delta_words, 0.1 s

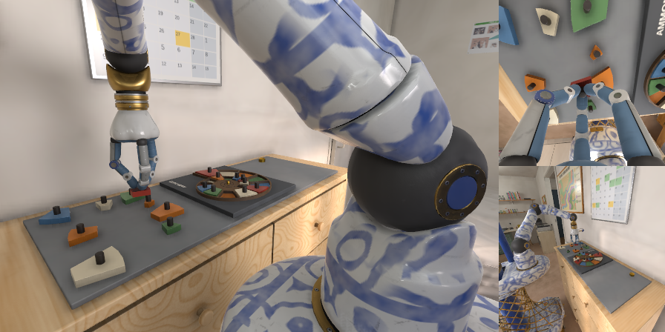R -227 176 502, 0 100 0, 99 0 15, 7, tips 0 -11 146, 11 6 146, -9 6 147. Base. Camera 266, 0 27 96, 100 -2 0

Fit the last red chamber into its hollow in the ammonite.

R right 17 up 1 away 24 ccw 22 close 7t500507496i490495494m511494493 B500500500
